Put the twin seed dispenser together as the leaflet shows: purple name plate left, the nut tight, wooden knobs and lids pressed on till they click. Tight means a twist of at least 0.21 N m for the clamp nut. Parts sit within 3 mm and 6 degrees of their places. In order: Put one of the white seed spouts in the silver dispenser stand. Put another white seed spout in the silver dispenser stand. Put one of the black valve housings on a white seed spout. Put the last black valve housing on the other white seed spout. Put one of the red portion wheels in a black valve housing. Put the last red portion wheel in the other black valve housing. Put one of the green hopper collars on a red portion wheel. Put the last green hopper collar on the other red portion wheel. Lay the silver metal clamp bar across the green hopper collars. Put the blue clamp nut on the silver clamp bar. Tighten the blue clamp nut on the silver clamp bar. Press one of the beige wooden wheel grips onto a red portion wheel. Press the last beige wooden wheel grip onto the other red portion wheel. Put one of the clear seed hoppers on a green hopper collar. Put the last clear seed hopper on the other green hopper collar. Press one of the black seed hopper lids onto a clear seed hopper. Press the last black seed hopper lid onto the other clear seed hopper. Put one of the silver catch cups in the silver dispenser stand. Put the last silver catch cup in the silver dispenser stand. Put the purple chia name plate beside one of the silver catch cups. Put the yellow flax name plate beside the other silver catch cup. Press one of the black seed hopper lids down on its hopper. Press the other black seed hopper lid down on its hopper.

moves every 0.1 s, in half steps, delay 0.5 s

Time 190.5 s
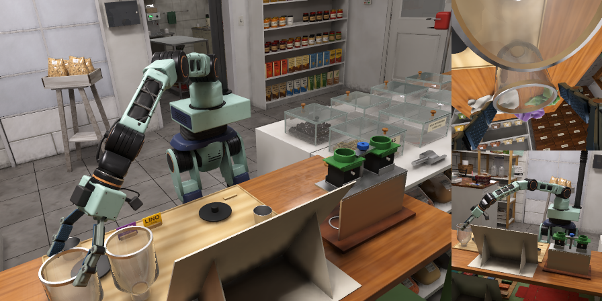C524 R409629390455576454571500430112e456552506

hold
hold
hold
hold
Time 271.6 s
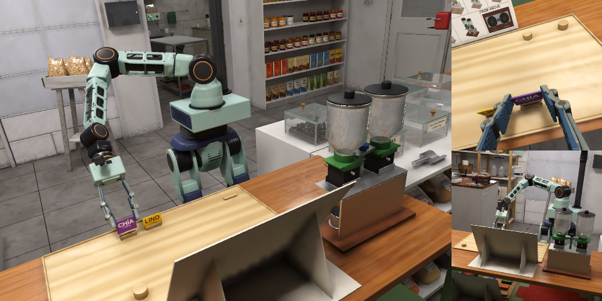C524 R415649466536571439414500449056e385557585

R628498485
R622498486497500498500
R626498488497500498500
R625498493497502498500
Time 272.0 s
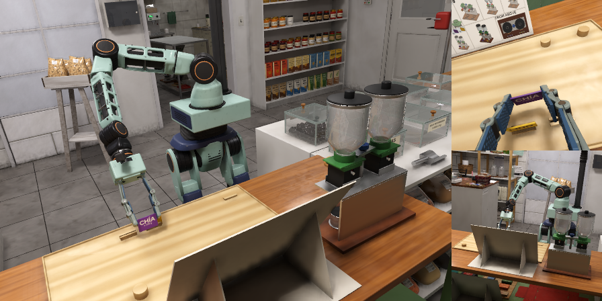C524 R434648464537569438414501449056e387549577

R626498498497502498500
R628498502498500496500e584488420
R628498510498500496500e580498429
R625498517497500498500
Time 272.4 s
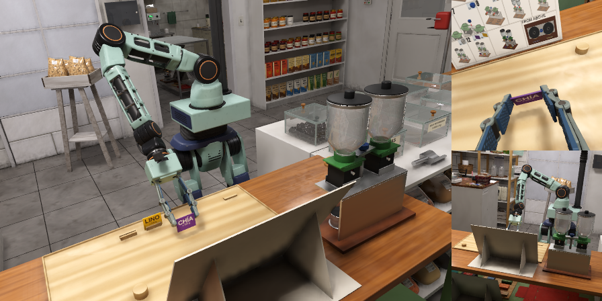C524 R463648461539566436414502449056e400535554

R625496524495500497500
R626496530
R626496537498500496500e587518449
R622496542496500495500e584526454
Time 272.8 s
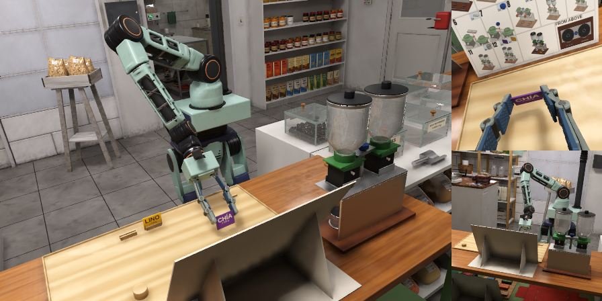C524 R491648461540564434413503450056e419529534

R617494546495500497500e590526459
R617494553497500498500e596526465
R615496559498500496500e601530471
R611496558496500495500e604532478
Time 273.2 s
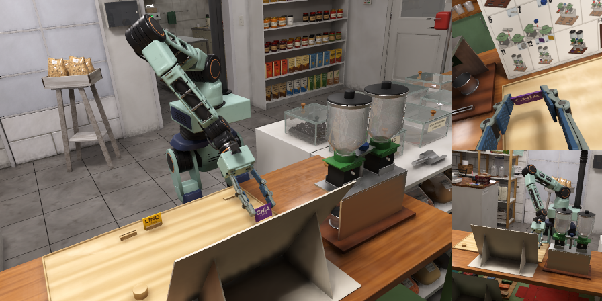C524 R519647467541562433413503450056e439530520

R614494561e608536486
R615494562497500498500e611536492
R614494561495500497500e610536500
R608496559e602534508
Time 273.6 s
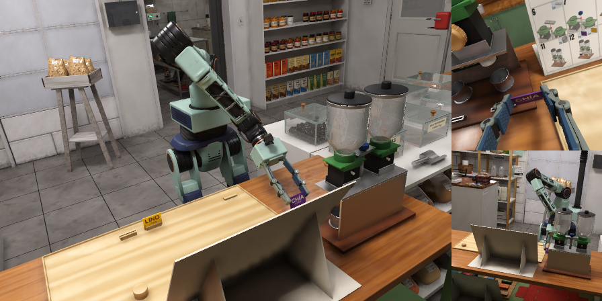C524 R544646478542559431413504451056e460535510

R590500546498500496500e582530512
R570504532e565526512
R547516506e540526506
R525528488e519526501
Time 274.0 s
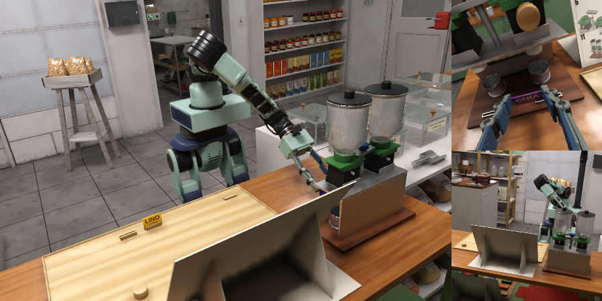C524 R569645492543556430413505451056e483543507

R511520488e506518499
R502504497e500504500
R498498499500498500500e497500500
R498500499
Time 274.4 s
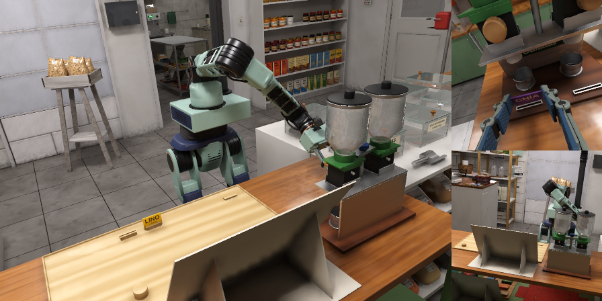C524 R587645501544554428413506451056e503550509

hold
R500500500
R500508500500502500500
R498516499
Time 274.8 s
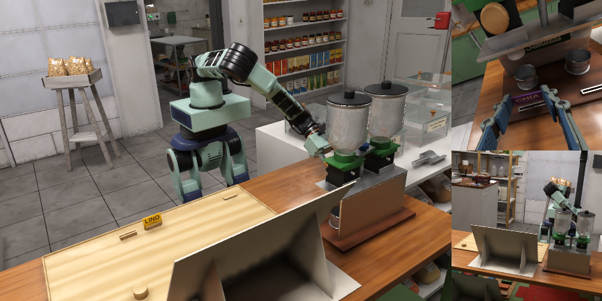C524 R589649499544554429413506451056e505553509

R500516500
R499510502502500501500
R496504502
R493504503
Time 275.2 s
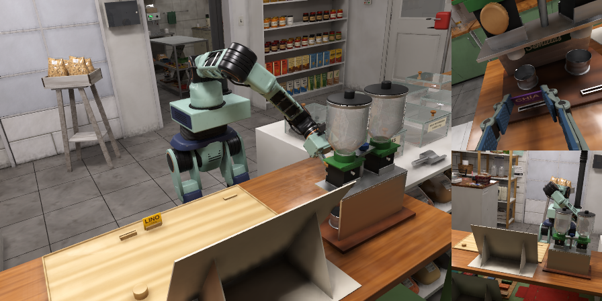C524 R589649499544554429413506451056e505554509

R493506503
R494506501503500502500
R497504498510500510500
R502504494518500515500
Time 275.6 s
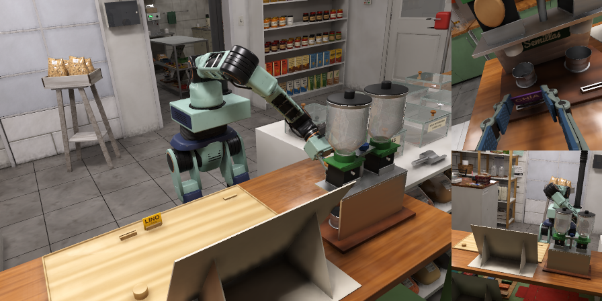C524 R589651499544554428413506451056e506555509

R503506492521502519500e490470503
R504502491519502518500e490472503
R502500494512500511500
R500500497
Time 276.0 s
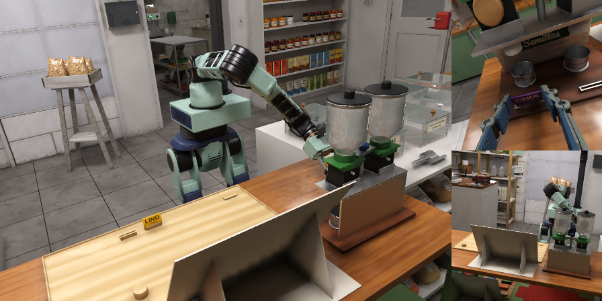C524 R589651499544556429413505451056e506555509

hold
hold
R501506498
R501512498
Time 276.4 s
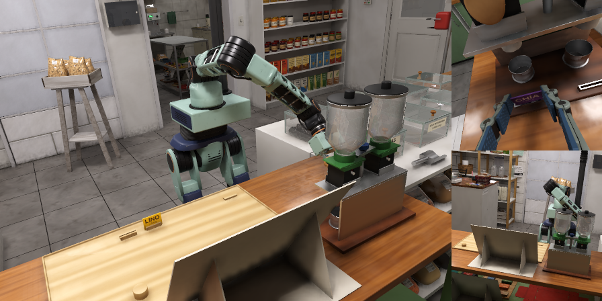C524 R590652498535570438412501452056e504548510

R500510500
hold
hold
hold
hold
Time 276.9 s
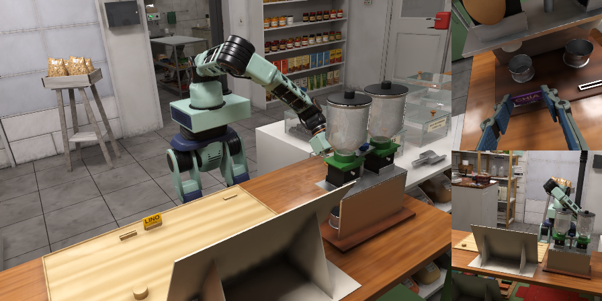C524 R590653498535571439413501452056e504548510

hold
R500500500502500501510
hold
R500500500500500500500
hold
R502500501
hold
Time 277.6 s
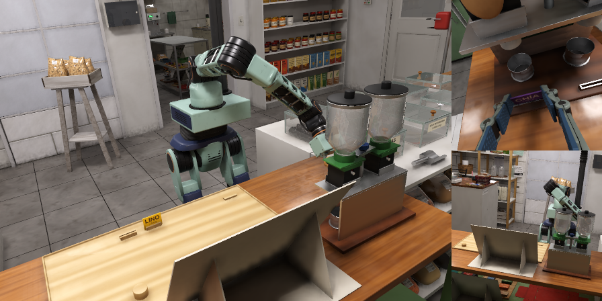C524 R590654498535571438413501451056e504549510

hold
hold
R490480515500500500509
R475462524502498501500
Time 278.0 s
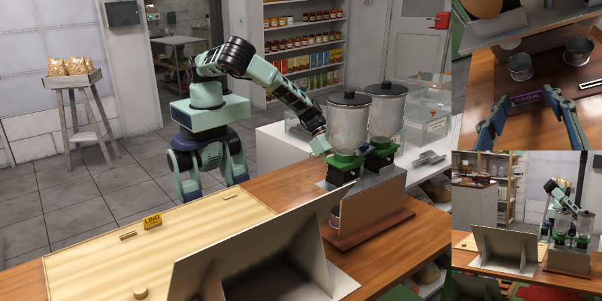C524 R590654498535571439413501451067e504549510

R455468515504490505500e452458498
R434484500507482510500e424456493
R409492487511472515500e395440499
R388494482515464518500e378424514
R372494480515462520500e376412533
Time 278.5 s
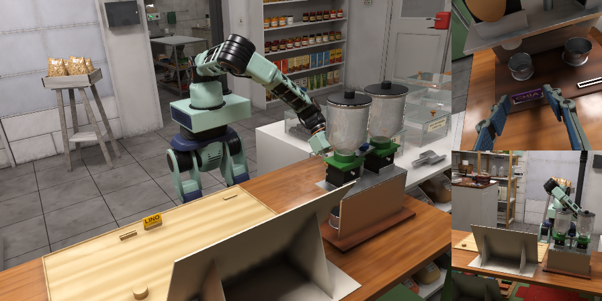C524 R589651500535571439413501451069e504547511

R371492482515462520500e401406553
R372494480515462520500e434402569
R372494480515464520500e480402577
R373492479513470516500
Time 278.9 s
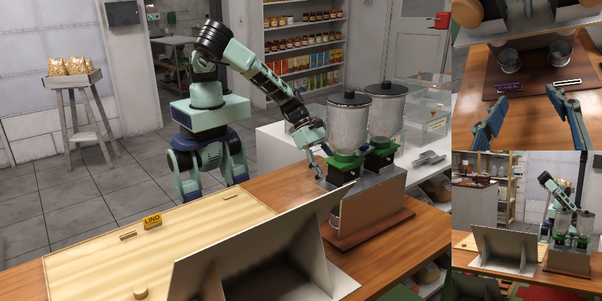C524 R572647500538578450422497437076e489536510

R372488476511478513500
R372488476509486511500
R372488476506490509500
R371492478503498507500
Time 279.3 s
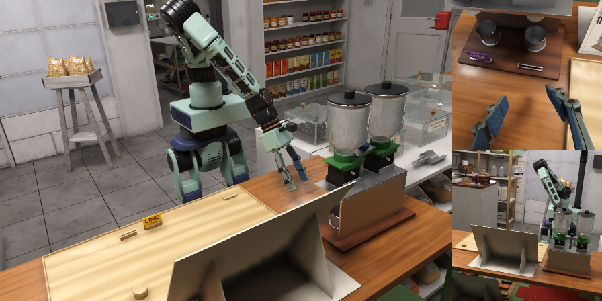C524 R544646495537588469445494417076e466516521

R369492478500506503500e464492516
R372492480500512500500e450496516
R371492478498518496500e431500518
R371494478496526492500e419506521
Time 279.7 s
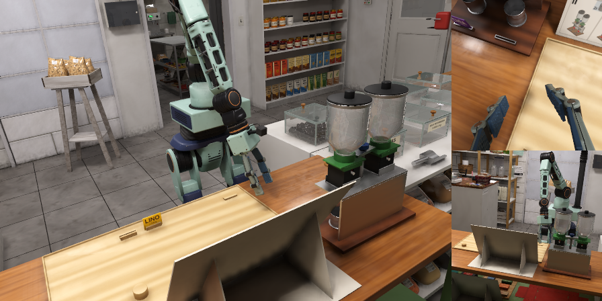C524 R516644491533593482459497409076e470501535

R370494476493534490500e414508528
R373492479491536489500e414510532
R373492479489538487500e417514534
R373492479489538487500
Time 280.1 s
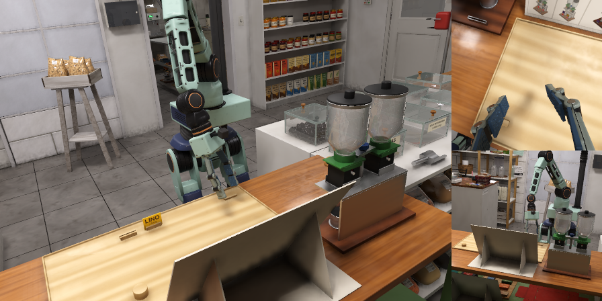C524 R488642486532593480454497411076e461499539

R379494481489536487500
R399500483491530491500
R426510487495524494500
R457528492495514497500
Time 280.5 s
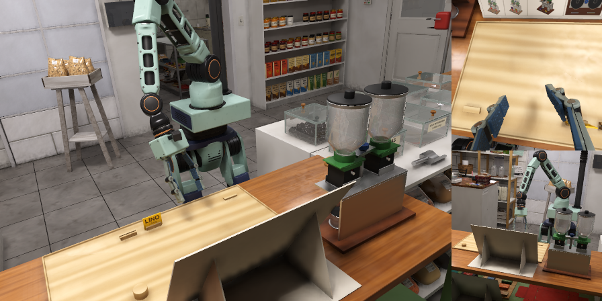C524 R459640481533588467433497426076e442501545

R481540496498506499500
R494528498
R500510500
hold
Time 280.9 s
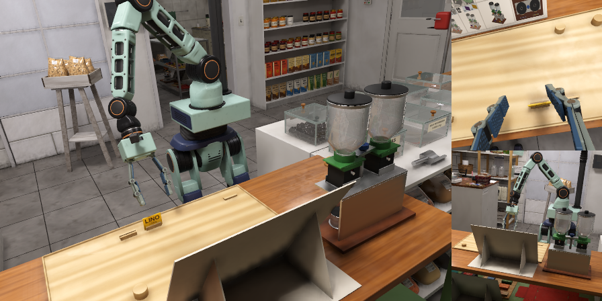C524 R435640477531583453417500445076e428505551

hold
R502524501500502500500
R502546504500504500500
R500550503
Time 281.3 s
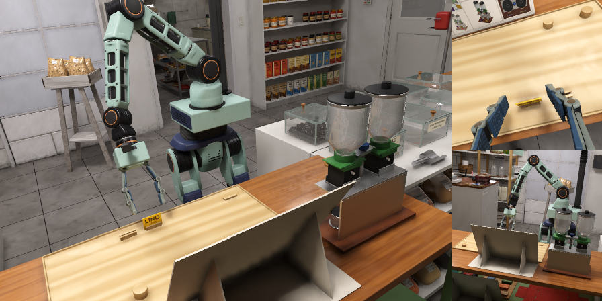C524 R431646475530582451414500449076e420511551

R500542503
R502524501
R500506500
R500500500
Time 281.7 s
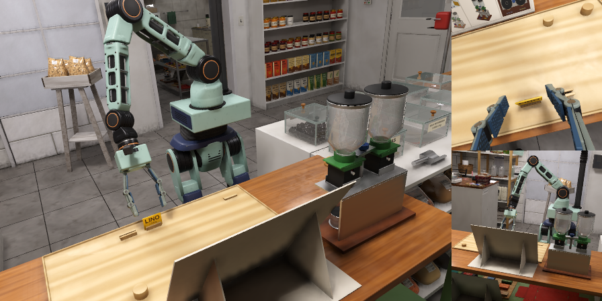C524 R431650476529582451414500449076e418513551

R500500500500500500460
R500500500500500500460
R500500500500500500460
R500500500500500500460
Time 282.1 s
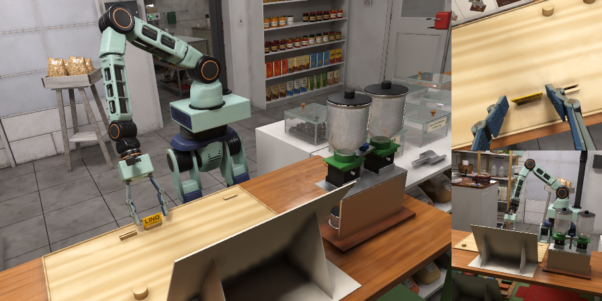C524 R432657476529582451413500450076e410521551

R500500500500500500460
R500500500500500500490
R500500500500500500490
R500500500500500500490
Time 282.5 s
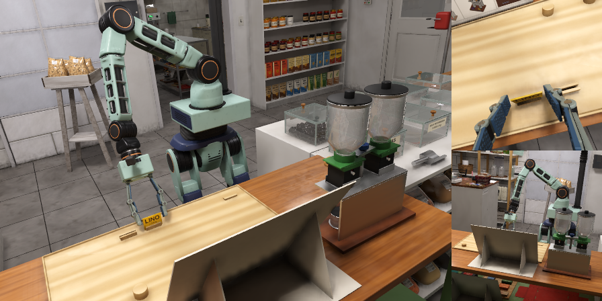C524 R432657476529582451413500450063e410521551

hold
hold
hold
hold
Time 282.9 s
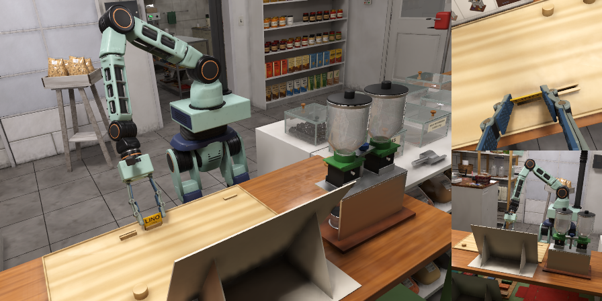C524 R432657476529582451413500450056e410521551

R503474500
R509452501
R529460504503498502500
R552480503507496505500
R581492503511494508500
R606496506515492510500e559472466
R620496507515490513500e576472458
R624496509514490512500e601468451
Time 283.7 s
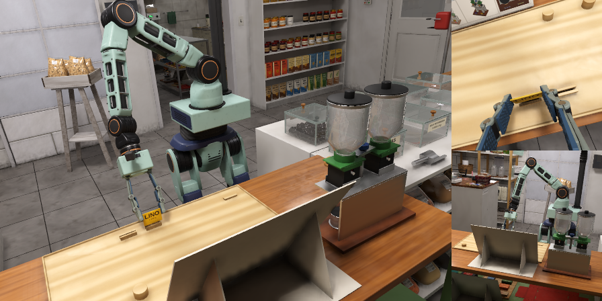C524 R432651476528582450413500450056e414516552

R625496510513490509500e612470452
R621494509511492508500
R620496511507496505500
R625496510500498503500
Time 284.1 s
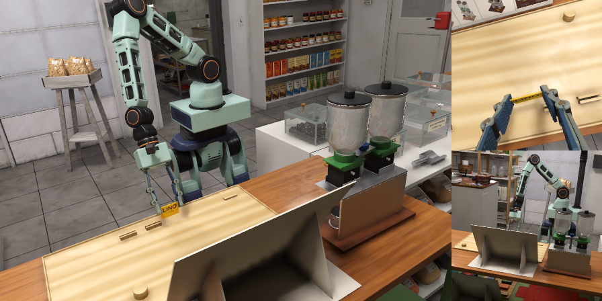C524 R449648478526587458416499446056e424510548

R622498511497498498500
R623494506492500494500
R626494506487502491500
R627492507481504489500e485568445
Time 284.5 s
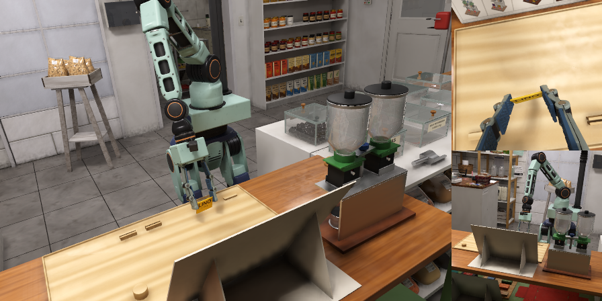C524 R476647480521593469420498440056e448503538

R627492507476506485500e495582435
R627494507474508482500e517592431
R626494506474508482500e546594432
R625494507473508483500e572590436
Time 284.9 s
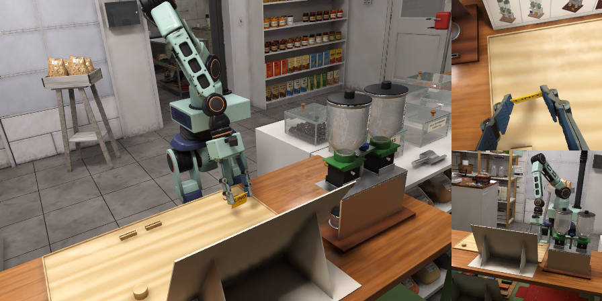C524 R503647482520592467420496440056e449508532

R606502502476508485500e580578449
R584510496481506489500e573568463
R554522486489502492500
R529532479495500497500
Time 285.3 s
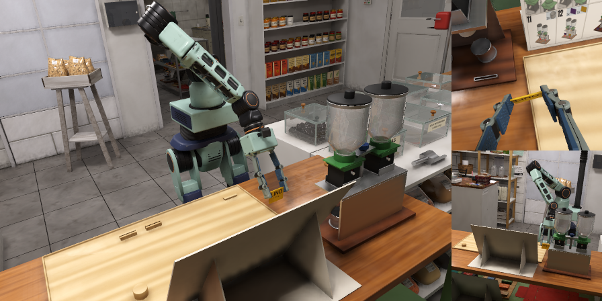C524 R531645484527583451417495445056e450524519

R512524484
hold
R497502500
hold
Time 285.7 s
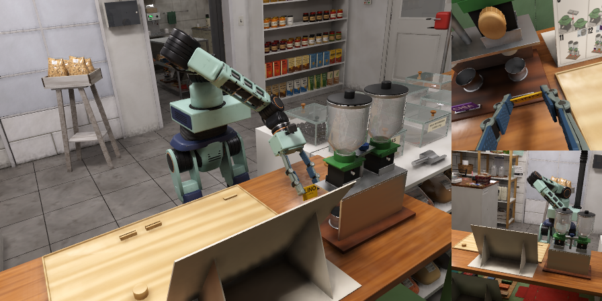C524 R555645484532570436413495451056e467542507

hold
hold
R502506501502500501500
R503512500
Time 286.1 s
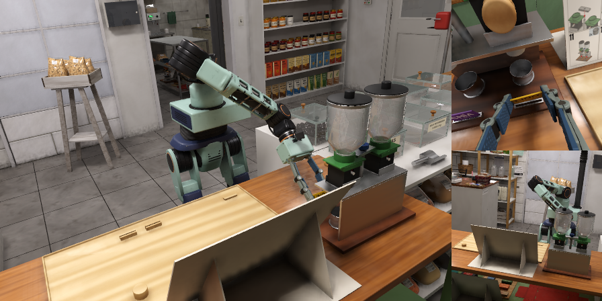C524 R559649481533568434413496451056e470547505

R503512500502502501500
R500508500
R500504503
R501504506
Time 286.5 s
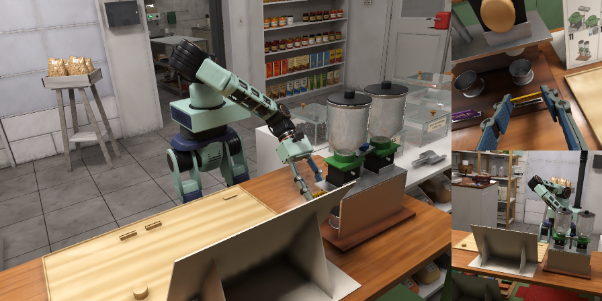C524 R559649481533568435413495451056e470547505

R503504507
R503504507503498502500
R502504501512498504500e490488503
R501502496523500506500
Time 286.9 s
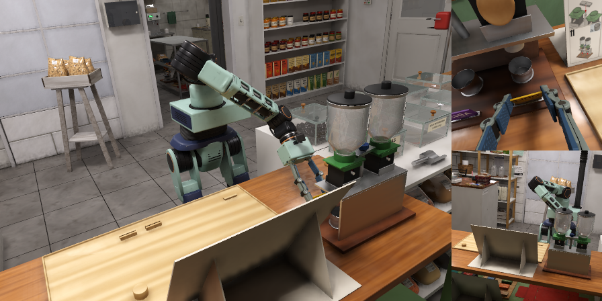C524 R559651481532569435412495452056e472548505

R500502493527500507500
R502502494525500506500
R500500497515500503500
R500500500
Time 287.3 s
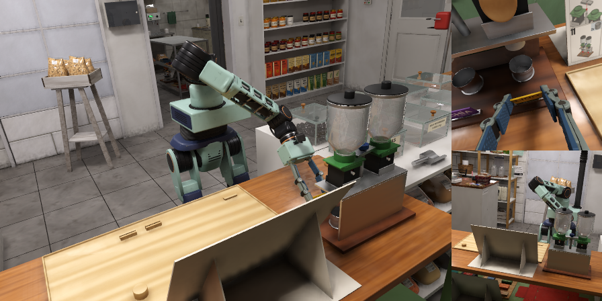C524 R560652482532570436413495452056e472548505

hold
hold
R500506500
R500512500e496514495
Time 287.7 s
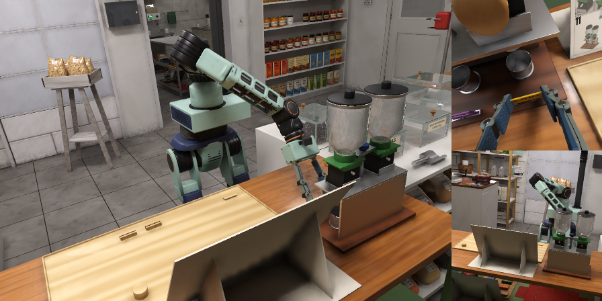C524 R560652480528583451413500451056e471541507

hold
hold
hold
hold
